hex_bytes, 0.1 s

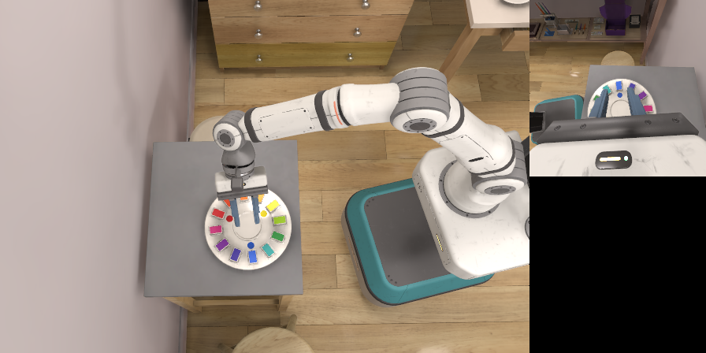R -45 1112 281, 10 75 -65, -99 1 -15, 34. Base. Camera 2072, 0 95 33, 100 0 0

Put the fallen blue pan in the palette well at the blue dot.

7FD8017D8800800800B0F800800800
